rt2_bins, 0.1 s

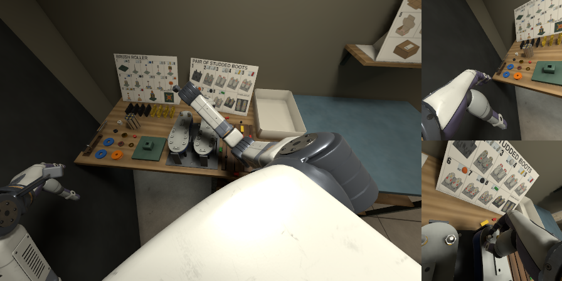R 564 -380 134, -1 0 -100, 26 -97 0, 11, tips 15 28 124, 15 63 126, 7 45 63, -10 42 56, -22 42 51. L 497 198 252, 18 -9 -98, -98 -8 -18, 96, tips 15 12 123, 21 -106 124, 4 -106 125, -13 -107 122, -28 -104 102. Base. Head -40 54. Camera 107 -45 672, 45 -37 -81, -64 -77 0

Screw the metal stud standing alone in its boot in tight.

0 128 128 128 129 128 169 226 128 129 128 128 128 128 128 128 130 128 127 130 128 128 129 128 128 128 128 128 128 0 128 128 128 128 128 128 128 128 128 128 128 128 128 128 128 128 128 128 128 128
